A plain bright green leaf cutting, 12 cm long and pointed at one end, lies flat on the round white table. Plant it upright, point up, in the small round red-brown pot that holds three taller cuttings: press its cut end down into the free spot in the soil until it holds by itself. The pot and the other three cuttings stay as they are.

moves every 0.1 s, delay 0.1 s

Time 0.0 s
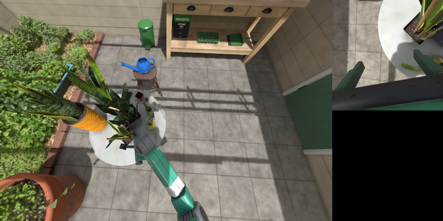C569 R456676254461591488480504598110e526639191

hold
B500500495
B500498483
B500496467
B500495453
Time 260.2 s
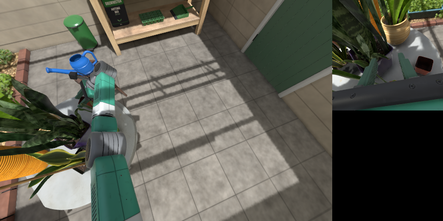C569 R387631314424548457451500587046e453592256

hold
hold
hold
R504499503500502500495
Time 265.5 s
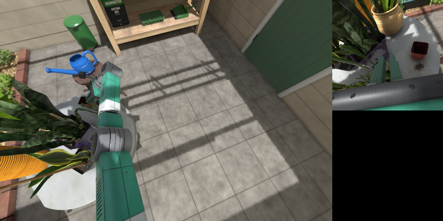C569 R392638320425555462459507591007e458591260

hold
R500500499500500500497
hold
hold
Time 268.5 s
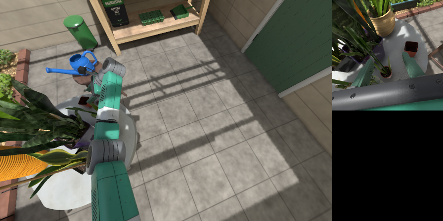C569 R399629322422557475470501596064e451599250

R502500500501500500503
hold
hold
hold
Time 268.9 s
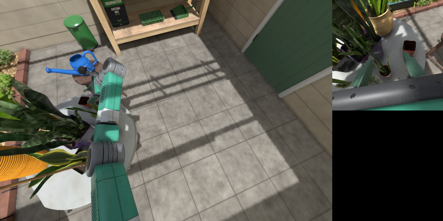C569 R400629322422558477472500596067e450600249

hold
R500501501
R500506500e498504500
R500514500e497513500
R499522500e499521500
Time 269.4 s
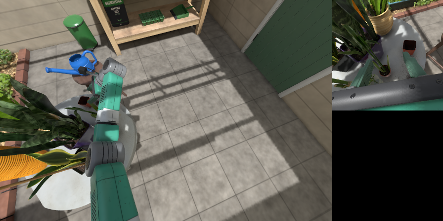C569 R400629322422558477472500596067e450599249

R500526500e501523500
R500526500e501523500
R500524500e500522499
R500521500e500521500
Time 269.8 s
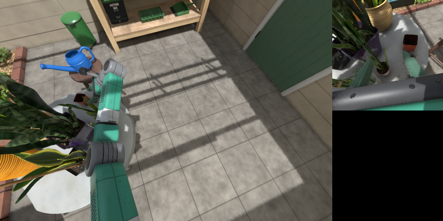C569 R400630322422558477472500596067e450598250

R500515500e499519500
R500507500e499512500
hold
hold
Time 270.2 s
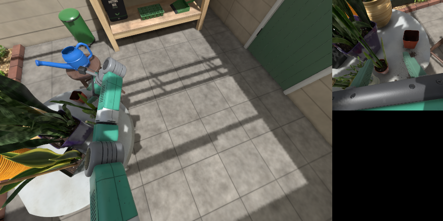C569 R400628322422558477472500596067e450599250

hold
hold
hold
R505509500499499501478
R510518500499498502460
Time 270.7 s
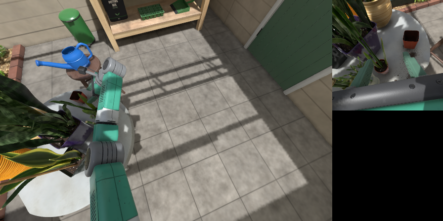C569 R400629322422558477472500596065e450599249

R514527499499496503461
R514532497499496503476
R511536494500496502500
R508536491500496501500
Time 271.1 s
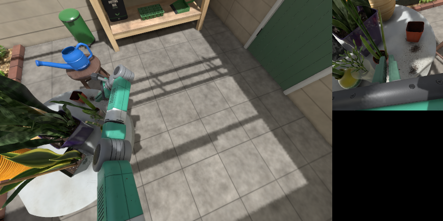C569 R405641322421554472467500594007e455601252

R505531491
R504525494500498500493
R503519495
R503513497500499500500
